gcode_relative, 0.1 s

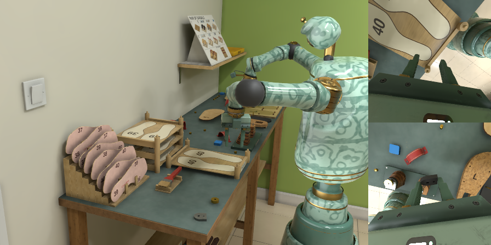R 456 -224 174, 22 5 -97, 46 -89 6, 39. L 378 208 118, 1 0 -100, -93 -36 0, 50. Base. Camera 39 1598 645, 36 -89 -30, -93 -38 2

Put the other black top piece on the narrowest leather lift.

T1 G91 G1 X-4.9 Y-2.2 Z0.2 A3.7 B2.0 C-7.6 S29.1
